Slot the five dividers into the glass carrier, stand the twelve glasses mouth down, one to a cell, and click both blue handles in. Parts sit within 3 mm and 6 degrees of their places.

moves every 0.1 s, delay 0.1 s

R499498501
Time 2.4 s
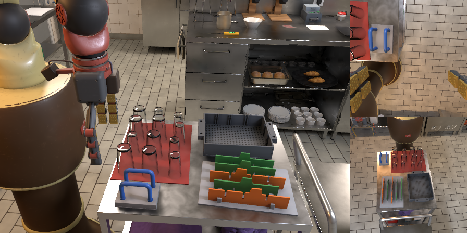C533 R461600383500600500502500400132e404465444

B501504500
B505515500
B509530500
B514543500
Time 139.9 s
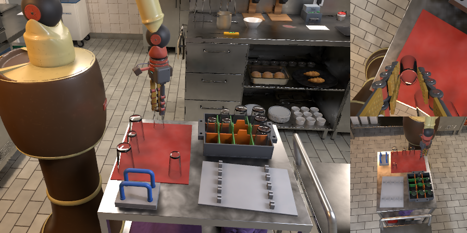C533 R485648502500600500543500410032e445483508

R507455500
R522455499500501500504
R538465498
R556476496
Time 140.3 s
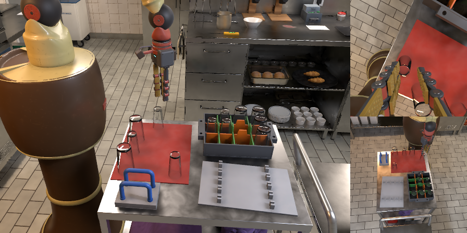C533 R490632502501600500543499410031e435474510

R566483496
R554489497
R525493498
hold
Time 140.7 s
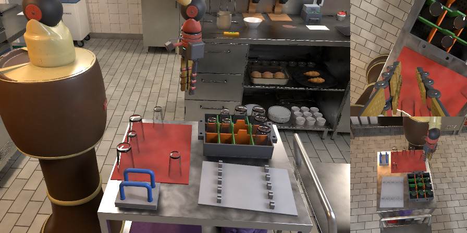C533 R514626500499600500543500410027e444477509

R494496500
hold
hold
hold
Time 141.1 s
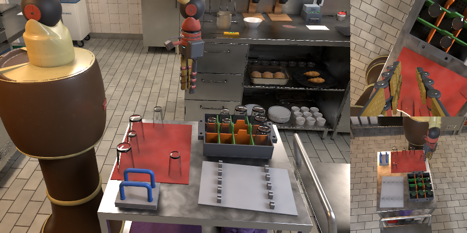C533 R513625500500600500543500410027e444477509

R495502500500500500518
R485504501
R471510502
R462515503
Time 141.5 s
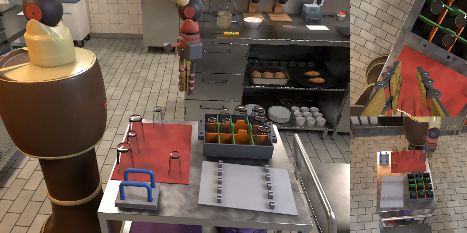C533 R510627501500600500543500410027e444477509

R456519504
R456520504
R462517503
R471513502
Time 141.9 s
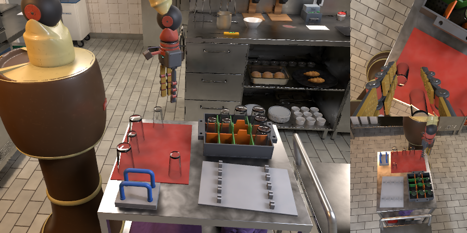C533 R493635502500600500543500410045e439476510

R480508501
R486505501
R491503501
R494501500
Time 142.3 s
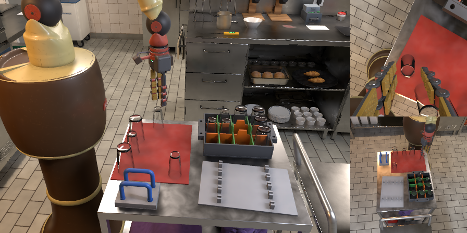C533 R485639503500600500543500410045e438477510

hold
hold
hold
R499504499
R498510499
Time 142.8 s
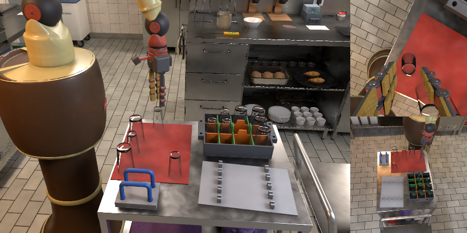C533 R485640503500600500543500410045e438477510

R498517499
R498519499
R498516499
R498511499500500500482
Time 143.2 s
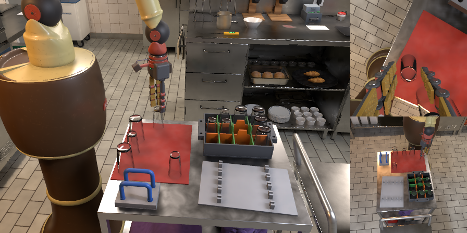C533 R484647503499600500543500410045e442481509

R499505499
R498502500
R499500500
hold
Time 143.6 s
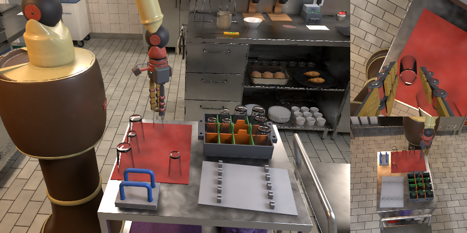C533 R484650503500600500543500410036e445483508

hold
hold
R499499499501500500492
hold
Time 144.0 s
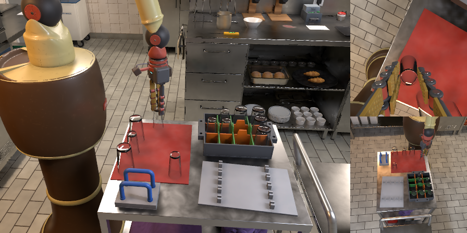C533 R484650503499600500543500410032e445483508

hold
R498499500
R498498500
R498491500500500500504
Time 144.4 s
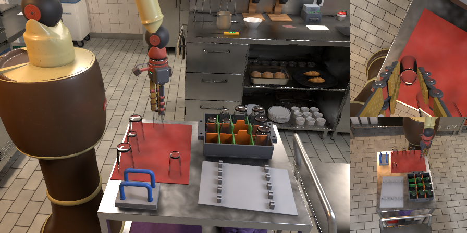C533 R484650503500600500543500410031e445483508

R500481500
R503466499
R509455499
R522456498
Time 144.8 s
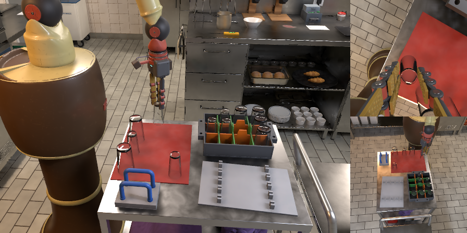C533 R485641503500600500543500410032e440479509

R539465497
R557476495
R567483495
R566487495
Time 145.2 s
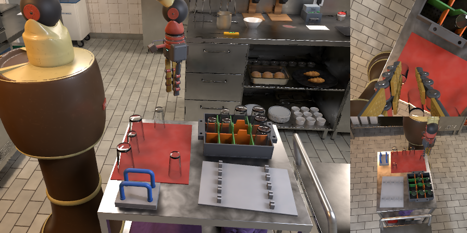C533 R503628501499600500543501410026e438474510

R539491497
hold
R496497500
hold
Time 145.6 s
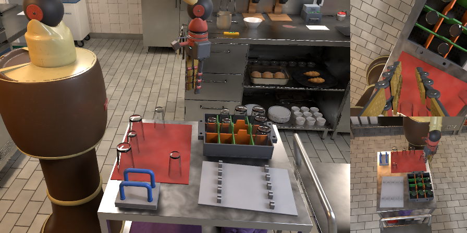C533 R517625500499600501543501410026e446478509

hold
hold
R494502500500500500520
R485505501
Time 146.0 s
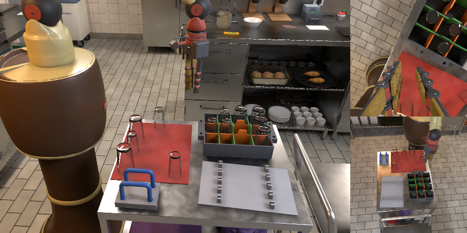C533 R517625500499600501543501410026e446478509

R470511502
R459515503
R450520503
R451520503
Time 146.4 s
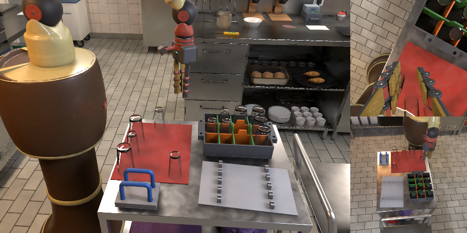C533 R504631501500600500543500410033e443477509

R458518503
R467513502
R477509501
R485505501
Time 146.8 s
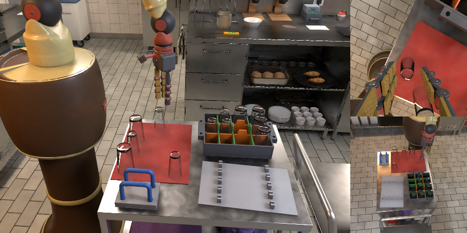C533 R488638503500600500543500410046e439477509

R491502500
R493501500
hold
hold
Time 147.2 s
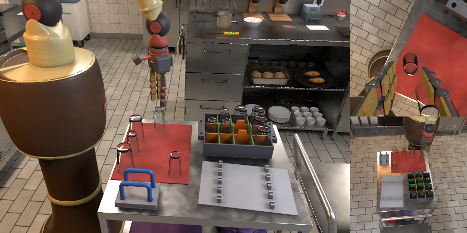C533 R485640503500600500543501410046e438477509

hold
R500504498
R500510497499500499500
R500517497
R500519497
